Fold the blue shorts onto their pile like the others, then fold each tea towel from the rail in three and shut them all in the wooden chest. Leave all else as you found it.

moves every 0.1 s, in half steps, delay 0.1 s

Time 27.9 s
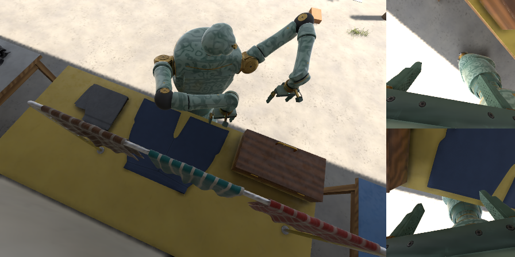C566 R553721357500600500401500489110e481661354 L640716393500600500401500488110e650641462

R477502458491508500500
R468506442487510501489
R459510428485512500500
R456512421483514501494
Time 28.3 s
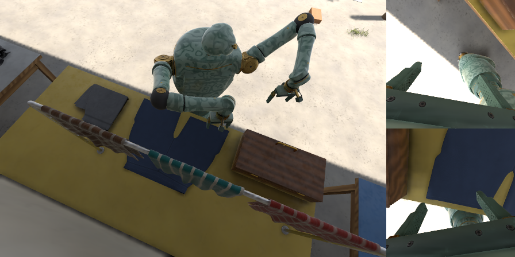C566 R549722349500600494400499494097e477661354 L640716393500600500401500488110e650641462

R453514418483514501500
R455516417482514499494
R455518417482514499500
R454520420483514501494
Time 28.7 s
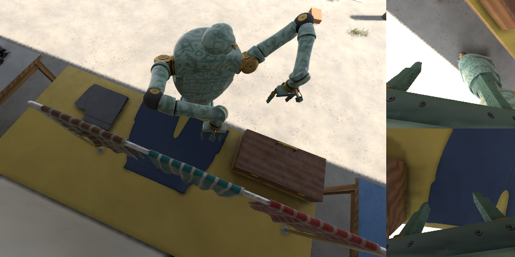C566 R538725330499598481400500505085e470662354 L640716393500600500401500488110e650641462

R454520420481514502500
R456522421480514500495
R455524424483514501500
R455526424484514503495
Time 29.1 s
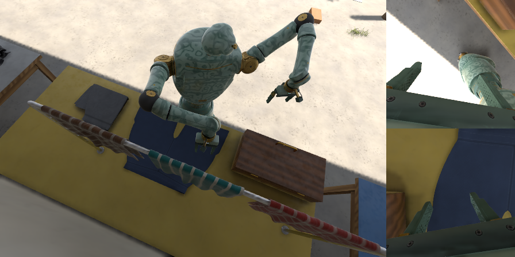C566 R528730313495595469401500515074e464665353 L640716393500600500401500488110e650641462

R455528424485514505500
R456532425485512505495
R456536425483512505500
R457538427482512504496
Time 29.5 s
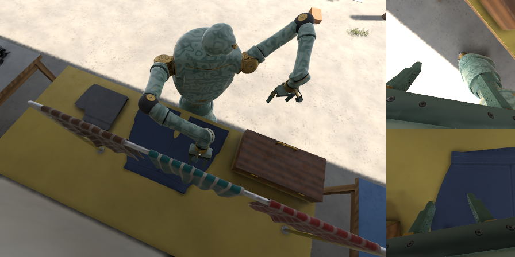C566 R519737297489591460403499524064e463669352 L640716393500600500401500488110e650641462

R458540429484514503500
R458544429484514503496
R463542436485512505500
R468536447486510504500
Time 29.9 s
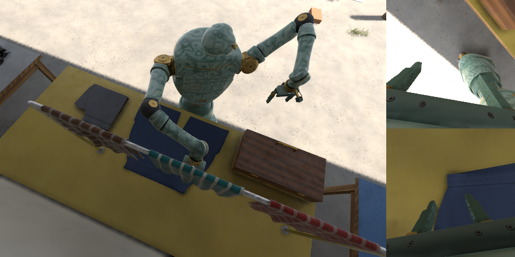C566 R510746282482586452406499534056e464676350 L640716393500600500401500488110e650641462

R476526460490506502500
R483520472492504501500
R492510486
R498504496498502501497
